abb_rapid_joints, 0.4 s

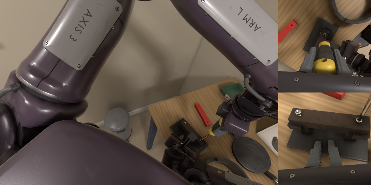R joints 57 25 -117 115 11 -91 -73, 386 -15 884, 73 -6 -68, -8 -100 -1, 13. L joints 130 -6 -120 98 -51 35 -71, 407 -76 1081, 1 1 -100, -100 -7 -1, 33. Torso joints 805. Base. Camera 112 43 1507, 48 35 -81, 60 -80 0
T_ROB_R: MoveAbsJ [57.4,24.8,-116.6,114.9,10.5,-91.2,-73.0], vmax, fine, tool0;
T_ROB_R: g_MoveTo 13.4;
T_ROB_L: MoveAbsJ [129.9,-5.8,-119.8,97.8,-51.4,34.7,-71.2], vmax, fine, tool0;
T_ROB_L: g_MoveTo 32.6;
Set_torso [805.2];
Set_base [0.0,0.0,0.0];

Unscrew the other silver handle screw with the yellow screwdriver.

T_ROB_R: MoveAbsJ [56.2,25.4,-115.8,114.4,10.4,-90.2,-73.8], vmax, fine, tool0;
T_ROB_L: MoveAbsJ [123.1,-2.9,-113.4,95.6,-61.8,30.5,-27.6], vmax, fine, tool0;
T_ROB_L: g_MoveTo 0.2;
Set_torso [802.7];
Set_base [0.0,0.1,0.0];
